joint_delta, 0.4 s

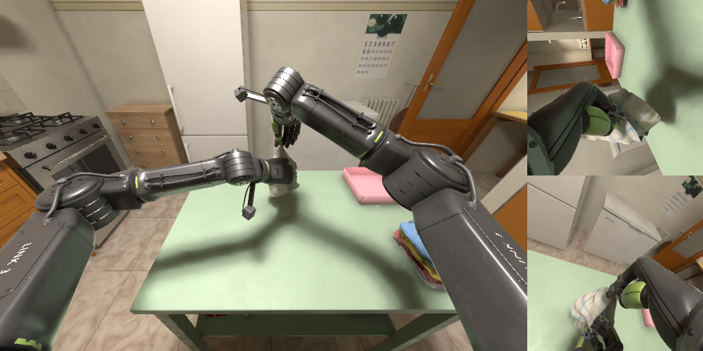R joints 98 11 -70 72 48 -95 69, 629 -33 1064, 15 5 -99, 95 -27 13, 0, tips 11 56 119, 21 42 122, 3 61 125, -13 48 122, -27 50 109. L joints 89 26 -86 101 49 -47 -15, 579 -32 959, 77 5 -64, -6 100 0, 0, tips 15 -43 124, 22 -52 126, 3 -48 126, -12 -47 122, -28 -49 109. Torso joints 325. Base. Camera 111 2 1309, 81 2 -58, 2 -100 0

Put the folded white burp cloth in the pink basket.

R489537520513550564374500t508524484i497483490m502489495r500500500l500500500 L505499501495520501490500t506462476i496526487m502512493r500499500l500500500 B500500500
